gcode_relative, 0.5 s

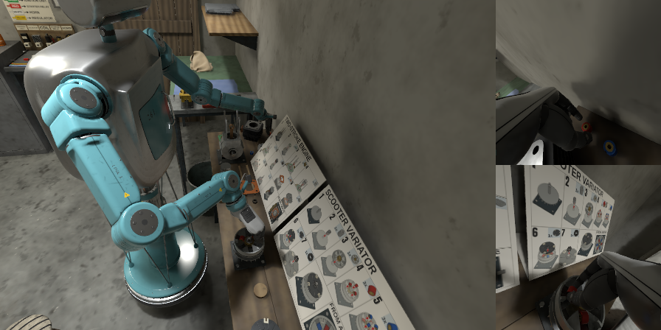R 481 -241 99, 12 12 -99, 67 -74 0, 2, tips 15 34 125, 16 58 125, 7 45 63. L 537 501 27, 21 -5 -98, -23 -97 0, 15, tips 15 -26 125, 15 -68 126, 6 -43 74. Base. Camera 445 -732 836, -1 75 -66, 100 6 6

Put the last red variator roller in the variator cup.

T1 G91 G1 X-0.1 Y0.8 Z-0.9 A0.0 B0.0 C0.0 S0.0
T2 G91 G1 X1.9 Y-0.7 Z-10.6 A0.0 B0.0 C0.0 S14.7
